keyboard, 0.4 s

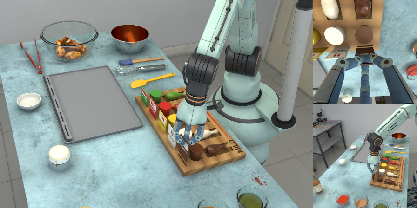R 142 767 829, -6 100 -4, -15 -5 -99, 0, tips 0 -7 146, 6 3 146, -8 5 147. Base. Camera 871, 4 61 79, 100 -7 0

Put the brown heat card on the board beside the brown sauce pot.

> f14 s1 e1 j1
